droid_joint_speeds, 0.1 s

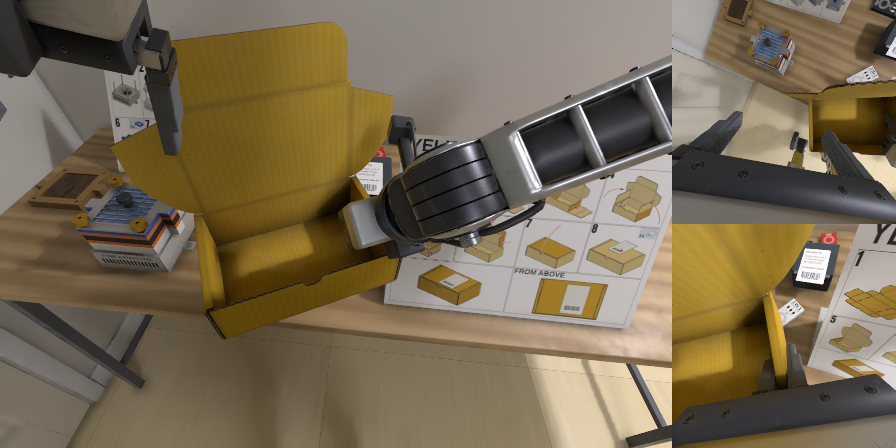R joints 109 31 -119 130 -129 63 -85, 417 -60 203, 56 18 -81, 31 -95 0, 9. L joints 144 39 -108 120 -64 98 -106, 347 178 409, 25 27 -93, 6 -96 -27, 110. Torso joints 459. Base. Head -2 47. Camera 120 -3 532, 68 -3 -73, -4 -100 0

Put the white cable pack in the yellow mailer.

[0.00, -0.03, 0.01, 0.00, 0.01, 0.02, 0.02, 0.94, 0.01, 0.03, 0.00, 0.03, 0.00, 0.00, 0.00, 0.00, 0.000, 0.012, -0.002, -0.39, 0.00, 0.00]
